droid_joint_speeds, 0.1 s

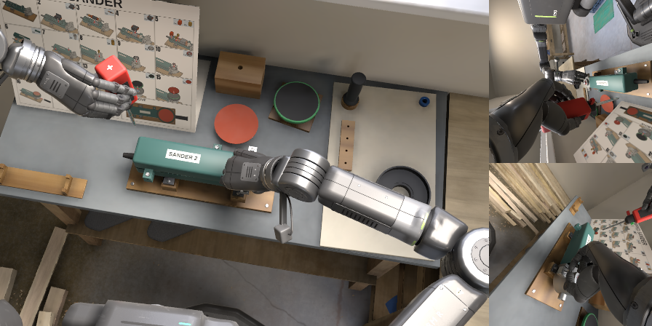R joints 92 42 -92 116 85 -48 -21, 429 -40 96, 25 0 -97, 0 100 0, 0, tips 17 35 107, 19 54 109, 7 44 68, -10 40 61, -21 39 56. L joints 105 60 -84 89 143 -75 -121, 496 208 283, 53 -50 -69, 69 72 2, 35, tips 16 -22 124, 22 -72 126, 4 -72 125, -12 -71 121, -27 -88 110. Torso joints 258. Base. Camera 72 -94 1143, 36 5 -93, 16 -99 0

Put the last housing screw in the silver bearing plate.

[0.00, 0.00, 0.00, 0.00, 0.00, 0.00, 0.00, 1.00, 0.000, 0.000, 0.000, 0.000, 0.000, 0.000, 0.000, 0.000, 0.000, 0.000, 0.000, 0.000, 0.000, 0.000, 0.000, 0.00, 0.00, 0.00, 0.00, 0.00, 0.00, 0.00, 0.79, 0.000, 0.000, 0.000, 0.000, 0.000, 0.000, 0.000, 0.000, 0.000, 0.000, 0.000, 0.000, 0.000, 0.000, 0.000, 0.000, 0.000, 0.000, 0.00]
